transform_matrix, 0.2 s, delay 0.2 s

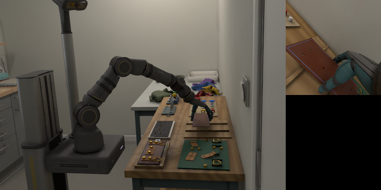R 552 289 56, 3 1 -100, 100 2 3, 78, tips 13 -7 104, 17 83 106, 3 82 105. Base. Camera 585 -1309 546, -19 96 -22, 98 19 -6
matrix: -0.019 0.999 0.033 0.552 1.000 0.019 0.011 0.289 0.010 0.033 -0.999 0.056; gripper: 0.078; thumb: 0.013 -0.007 0.104; index: 0.017 0.083 0.106; middle: 0.003 0.082 0.105
base: 0.000 0.000 0.000

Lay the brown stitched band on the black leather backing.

matrix: -0.010 0.999 0.035 0.456 1.000 0.009 0.024 0.277 0.024 0.035 -0.999 0.055; gripper: 0.063; thumb: 0.012 -0.001 0.106; index: 0.017 0.082 0.107; middle: 0.003 0.078 0.105
